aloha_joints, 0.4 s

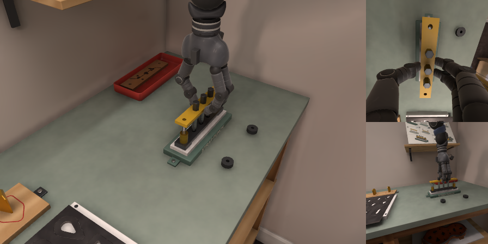R joints 136 34 -130 102 -75 35 -51, 753 -262 970, -4 -1 -100, -94 -33 4, 25, tips 0 -24 176, 15 24 178, -15 24 178. Torso joints 464. Base. Camera 297 172 1403, 60 -50 -62, -61 -79 4
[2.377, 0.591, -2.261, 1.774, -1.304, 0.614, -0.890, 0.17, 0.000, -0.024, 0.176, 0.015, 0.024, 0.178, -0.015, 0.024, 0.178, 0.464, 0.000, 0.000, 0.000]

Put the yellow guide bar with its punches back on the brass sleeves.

[2.351, 0.599, -2.259, 1.787, -1.290, 0.589, -0.875, 0.07, 0.000, 0.005, 0.162, 0.015, 0.000, 0.169, -0.015, 0.001, 0.169, 0.464, 0.000, 0.000, 0.000]
